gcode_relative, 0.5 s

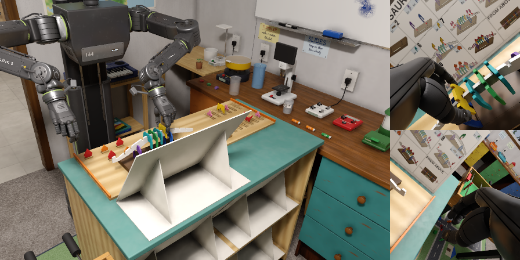R 519 -313 177, 0 0 -100, 100 1 0, 19, tips 13 24 105, 20 55 105, 5 55 105, -9 34 55, -19 34 49. L 573 -1 125, 1 -1 -100, -100 0 -1, 29, tips 12 -9 105, 13 -64 105, 5 -36 56, -8 -35 50, -18 -34 45. Base. Camera 1406 -574 721, -65 57 -51, 64 77 4

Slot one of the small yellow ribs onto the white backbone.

T1 G91 G1 X0.0 Y0.0 Z0.0 A0.0 B0.0 C0.0 S19.2
T2 G91 G1 X0.1 Y0.3 Z-8.6 A0.0 B0.0 C0.0 S14.2
